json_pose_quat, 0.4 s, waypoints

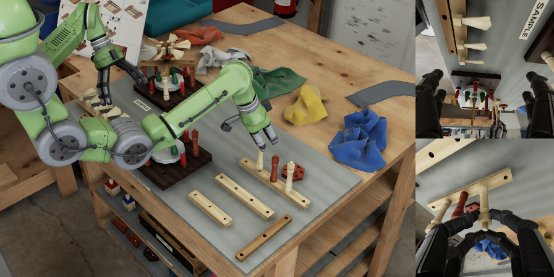R 636 -332 996, 34 -15 -93, 40 92 0, 10, tips 18 -12 145, 18 13 145, -18 6 143, -18 -4 143. L 492 140 1008, 4 -50 -87, 100 9 0, 126, tips 18 74 147, 18 -74 147, -18 -74 147, -18 74 147. Base. Camera -177 -999 1885, 51 57 -64, 73 -68 -2
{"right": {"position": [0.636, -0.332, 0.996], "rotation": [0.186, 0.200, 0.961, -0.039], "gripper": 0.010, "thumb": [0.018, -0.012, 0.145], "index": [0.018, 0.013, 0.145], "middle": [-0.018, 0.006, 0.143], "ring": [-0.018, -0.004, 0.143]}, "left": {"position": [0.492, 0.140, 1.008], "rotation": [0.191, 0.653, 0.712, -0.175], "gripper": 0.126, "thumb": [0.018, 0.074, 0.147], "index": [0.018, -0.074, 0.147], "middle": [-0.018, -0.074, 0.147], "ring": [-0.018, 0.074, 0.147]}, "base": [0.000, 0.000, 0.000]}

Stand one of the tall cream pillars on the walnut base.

{"right": {"position": [0.671, -0.279, 1.024], "rotation": [0.186, 0.195, 0.962, -0.039], "gripper": 0.000, "thumb": [0.018, 0.010, 0.133], "index": [0.018, -0.021, 0.125], "middle": [-0.018, -0.021, 0.126], "ring": [-0.018, 0.023, 0.125]}}
